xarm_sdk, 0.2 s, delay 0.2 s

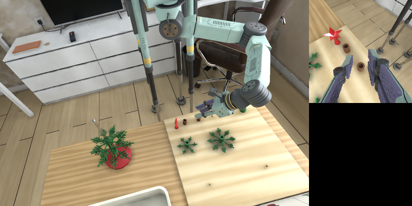R 602 -11 72, -46 -54 -71, -77 64 0, 30. Camera 1044 -230 718, -66 5 -75, 25 96 -15
arm.set_servo_cartesian([601.8, -10.8, 72.1, 179.8, -45.0, -129.9])
arm.set_gripper_position(211)

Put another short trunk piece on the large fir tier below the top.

arm.set_servo_cartesian([600.6, -12.2, 43.0, 179.9, -45.0, -129.9])
